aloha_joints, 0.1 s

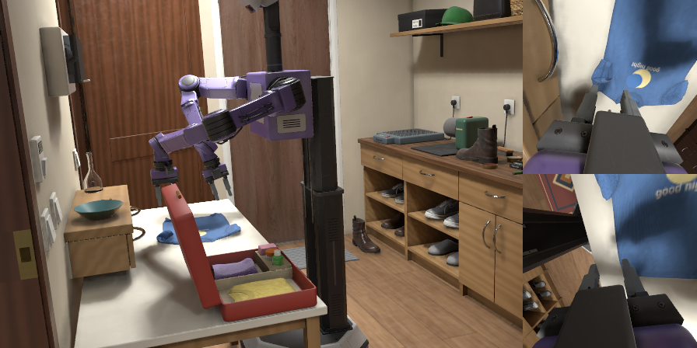R joints 100 25 43 123 -76 -48 9, 275 -78 104, -24 12 -96, 97 2 -24, 43. L joints 76 25 84 86 -75 -92 1, 508 68 141, 0 0 -100, -100 -1 0, 43. Torso joints 808. Base. Camera 605 2077 619, -22 -96 -20, -97 24 -7
[1.319, 0.443, 1.460, 1.505, -1.312, -1.603, 0.016, 0.46, 1.751, 0.436, 0.743, 2.140, -1.322, -0.842, 0.159, 0.46, 0.808, 0.000, 0.000, 0.000]

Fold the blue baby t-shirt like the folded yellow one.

[1.319, 0.443, 1.460, 1.504, -1.312, -1.603, 0.016, 0.46, 1.740, 0.463, 0.732, 2.142, -1.517, -0.937, 0.347, 0.46, 0.808, 0.000, 0.000, 0.000]
